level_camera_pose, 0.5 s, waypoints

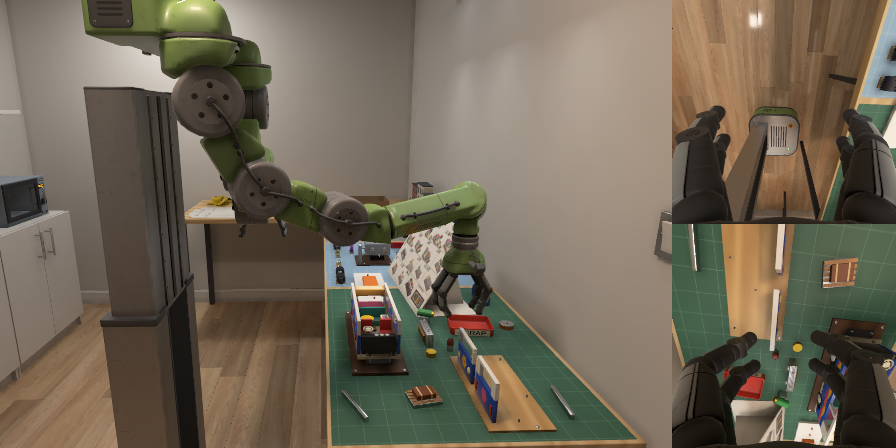R 293 439 973, 1 100 1, -99 1 -16, 59, tips 18 -38 147, 18 38 146, -18 38 146, -18 -37 146. L -255 402 1519, 0 100 -1, 100 0 5, 126, tips 18 74 147, 18 -74 147, -18 -74 147, -18 74 147. Base. Camera 1407, 0 24 97, 100 0 0
R573610493501600501401501484059t500500500i500500500m500500500r500500500 L436600630500600499600500505126t500500500i500500500m500500500r500500500 B500500500

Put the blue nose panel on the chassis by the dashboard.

R578617487500600500400500497059 L436601630
